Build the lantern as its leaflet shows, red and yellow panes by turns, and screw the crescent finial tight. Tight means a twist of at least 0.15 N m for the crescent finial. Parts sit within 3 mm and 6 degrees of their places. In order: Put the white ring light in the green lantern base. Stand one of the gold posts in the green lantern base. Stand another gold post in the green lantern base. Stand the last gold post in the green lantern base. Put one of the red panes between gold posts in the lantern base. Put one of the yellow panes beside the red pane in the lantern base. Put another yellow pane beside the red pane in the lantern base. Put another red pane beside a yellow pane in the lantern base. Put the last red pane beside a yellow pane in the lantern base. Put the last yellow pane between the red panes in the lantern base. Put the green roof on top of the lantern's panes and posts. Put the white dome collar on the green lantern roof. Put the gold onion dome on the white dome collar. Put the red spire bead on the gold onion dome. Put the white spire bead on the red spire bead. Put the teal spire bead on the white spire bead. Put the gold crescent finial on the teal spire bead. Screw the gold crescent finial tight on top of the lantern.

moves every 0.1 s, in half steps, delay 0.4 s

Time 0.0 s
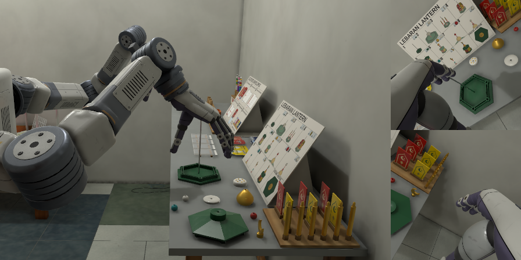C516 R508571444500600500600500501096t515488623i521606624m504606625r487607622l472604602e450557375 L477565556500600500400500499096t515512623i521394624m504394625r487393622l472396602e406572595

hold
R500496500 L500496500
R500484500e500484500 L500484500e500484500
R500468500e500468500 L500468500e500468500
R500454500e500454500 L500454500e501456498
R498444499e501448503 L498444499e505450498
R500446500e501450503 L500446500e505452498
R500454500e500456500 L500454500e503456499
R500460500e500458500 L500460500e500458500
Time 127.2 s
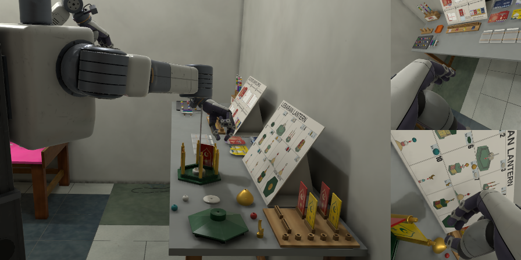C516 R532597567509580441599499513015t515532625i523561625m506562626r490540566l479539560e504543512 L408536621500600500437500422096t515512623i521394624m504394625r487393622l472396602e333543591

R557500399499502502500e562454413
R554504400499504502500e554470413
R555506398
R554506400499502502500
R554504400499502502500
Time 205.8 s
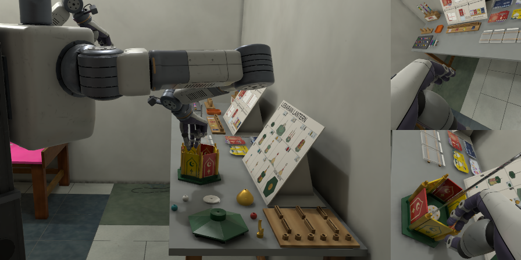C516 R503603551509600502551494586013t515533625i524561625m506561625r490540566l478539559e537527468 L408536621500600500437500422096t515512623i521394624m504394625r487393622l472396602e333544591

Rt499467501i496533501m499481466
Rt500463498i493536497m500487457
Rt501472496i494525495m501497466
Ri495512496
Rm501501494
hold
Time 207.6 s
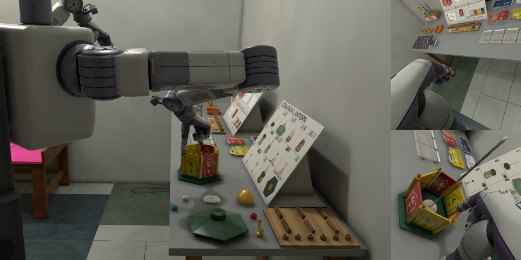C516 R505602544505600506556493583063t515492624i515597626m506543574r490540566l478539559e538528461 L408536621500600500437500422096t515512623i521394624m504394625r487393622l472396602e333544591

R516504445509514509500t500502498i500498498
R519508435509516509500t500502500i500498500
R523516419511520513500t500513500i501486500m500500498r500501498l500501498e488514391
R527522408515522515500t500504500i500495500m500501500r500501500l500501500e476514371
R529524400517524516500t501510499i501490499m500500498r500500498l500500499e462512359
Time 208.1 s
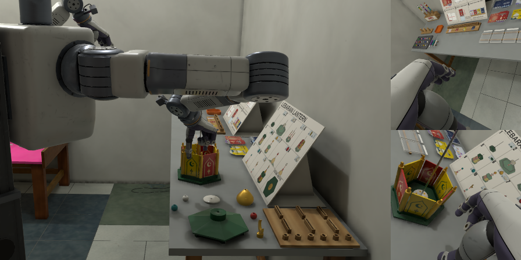C516 R508602533499599512564491576044t515506625i515587626m506543574r490540566l479539559e540530444 L408536621500600500437500422096t515512623i521394624m504394625r487393622l472396602e333544591

R528526397516524517500t500496500i500507500m500500501r500500501l500500501
R526530396516524517500
R527532399516524517500i499507500
R527532399516524517500t500497500r500500501
R528530401517524516500
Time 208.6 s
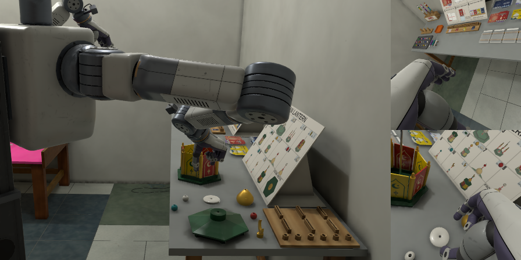C516 R514606510490596526579492561029t516516624i516576625m506544573r490540565l479539558e536534416 L408536621500600500437500422096t515512623i521394624m504394625r487393622l472396602e333544591

R523530410513522514500
R519528426509518512500
R514530453507512508500e474486477
R509530475504506505500e500492500
R502520492e510496510
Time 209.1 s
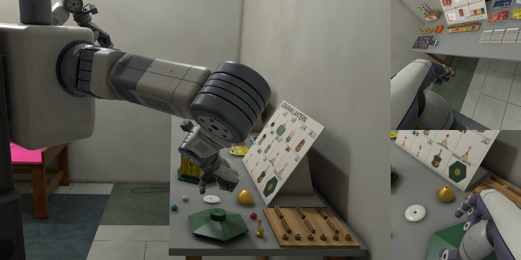C516 R521614485483589542591497542038t515510625i515583625m506544574r490540566l478539559e517532384 L408536621500600500437500422096t515512623i521394624m504394625r487393622l472396602e333544591

R501508498e506500506
hold
R500500500
hold
R502508501
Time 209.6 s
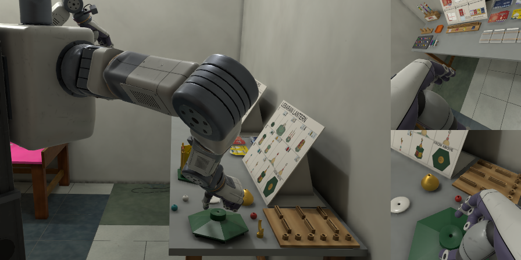C516 R523620476482586547593500536038t515510625i515583625m506544574r490540566l478539559e510529378 L409536621500600500437500422096t515512623i521394624m504394625r487393622l472396602e333544591

R503522504
R504532505t500501500i500499500e533508527
R504536502e536508531
R500528500e528506524
R500514500t500501500
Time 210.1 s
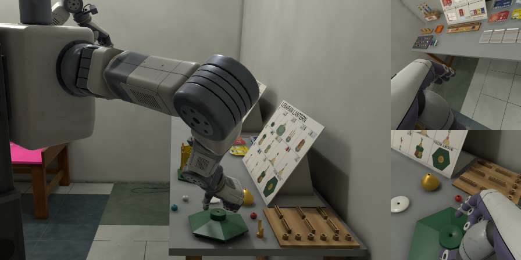C516 R523620476482587547593500536038t515510625i515583625m506544574r490540566l478539559e511530379 L408536621500600500437500422096t515512623i521394624m504394625r487393622l472396602e333543591

hold
R498500499
Rt500504500i500495500
hold
Rt500504500i500495500
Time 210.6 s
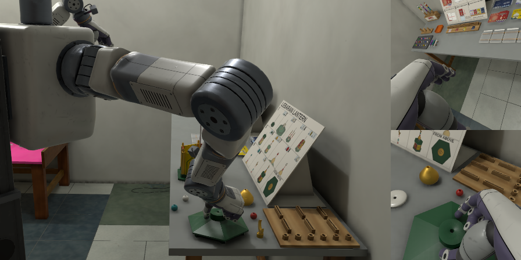C516 R524627477482587547593500536037t515511625i515583625m506544574r490540566l478539559e517531385 L409536621500600500437500422096t515512623i521394624m504394625r487393622l472396602e333543591

Rt500504500i500495500
Ri500495500
Rt500504500i500495500
Rt500504500i500496500
Rt500505500i500496500
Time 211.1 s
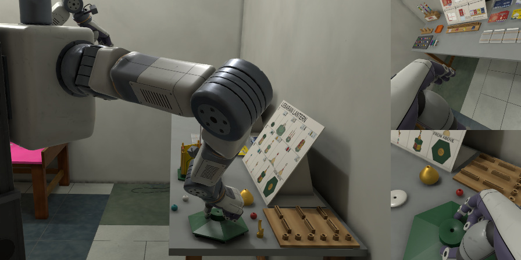C516 R524627477482587547593500536030t515515625i515577625m506544574r490540566l478539559e517531385 L408536621500600500437500422096t515512623i521394624m504394625r487393622l472396602e333543591

Rt500505499i501495499
Rt501516497i502485497m500500498r500500497l500500498
Rt502526493i503475493m500500497
Rt502528492i503473491m500500497r500500497l501500497
Rt503529492i504472491m500500497r500500497
R500496500m500500497r500500497l501501498
R500482500m500500497r500500497l501501498
R501466503m500500497r500500497l500500498
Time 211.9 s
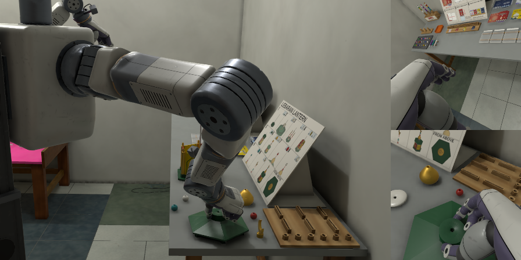C516 R524627477482587547593500536023t515520624i515572625m506544572r490540564l478540558e517531385 L408536621500600500437500422096t515512623i521394624m504394625r487393622l472396602e333543591

R500454513m500500497l500500498
R500448530500502500500m500500497r500501497l500500498
R498438554
R499430570m500501498l500501498
R498426580
